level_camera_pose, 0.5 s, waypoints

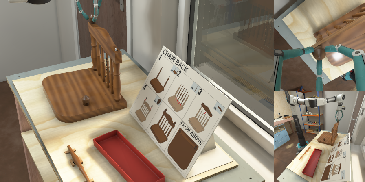R -188 719 1699, 0 100 0, -61 0 -79, 30, tips 0 -22 199, 20 10 199, -18 10 199. Base. Camera 1018, 0 54 84, 100 0 0
R453680675500600500439500421030t500500500i500500500m500500500 B500500500

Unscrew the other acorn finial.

R453680675500600500405500532036t500498500i502502500m496503500
